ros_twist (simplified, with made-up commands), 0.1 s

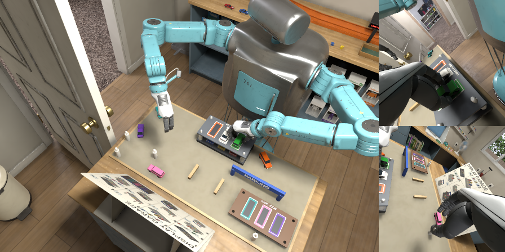R 542 -169 1051, 0 0 -100, 62 78 0, 34, tips 15 22 124, 21 71 125, 4 72 125. L 368 66 956, 0 0 -100, -10 99 0, 22, tips 15 -28 124, 21 -66 125, 4 -66 125. Base. Camera 1009 279 1910, -48 -35 -81, -62 79 2

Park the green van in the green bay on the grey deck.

right_twist: {linear: {x: 0.000, y: 0.000, z: 0.000}, angular: {x: 0.00, y: 0.00, z: 0.00}}
right_gripper: {position: 0.034}
right_thumb: {thumb_x: 0.000, thumb_y: 0.000, thumb_z: 0.000}
right_index: {index_x: 0.000, index_y: 0.000, index_z: 0.000}
right_middle: {middle_x: 0.000, middle_y: 0.000, middle_z: 0.000}
left_twist: {linear: {x: -0.003, y: 0.001, z: -0.013}, angular: {x: 0.00, y: 0.00, z: 0.00}}
left_gripper: {position: 0.008}
left_thumb: {thumb_x: 0.000, thumb_y: 0.000, thumb_z: 0.000}
left_index: {index_x: 0.000, index_y: 0.000, index_z: 0.000}
left_middle: {middle_x: 0.000, middle_y: 0.000, middle_z: 0.000}
cmd_vel: {linear: {x: 0.000, y: 0.000}, angular: {z: 0.00}}
